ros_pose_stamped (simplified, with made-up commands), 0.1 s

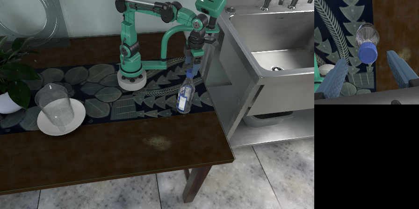R 186 238 257, 0 0 -100, 98 21 0, 58. Camera 800 69 800, -62 5 -78, 4 100 3
pose: {position: {x: 0.1855, y: 0.2382, z: 0.2575}, orientation: {x: -0.627, y: -0.779, z: 0.001, w: 0.001}}
gripper: {position: 0.0582}

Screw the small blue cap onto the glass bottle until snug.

pose: {position: {x: 0.1802, y: 0.2315, z: 0.2785}, orientation: {x: -0.627, y: -0.779, z: 0.001, w: 0.001}}
